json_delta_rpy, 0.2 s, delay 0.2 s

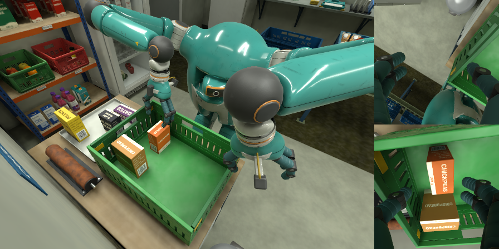R 403 -68 162, 19 0 -98, 6 100 1, 72, tips 0 -46 146, 12 44 147, -12 44 147. L 462 300 261, -28 24 -93, 35 -87 -33, 90, tips 0 54 146, 12 -53 147, -12 -53 147. Base. Camera 732 281 619, -58 -38 -72, -58 81 3

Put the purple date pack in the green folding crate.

{"right": {"position": {"x": -3.3, "y": -23.4, "z": 14.4}, "rotation": {"roll": 0.7, "pitch": 0.9, "yaw": -8.0}, "grip": 0.61}}
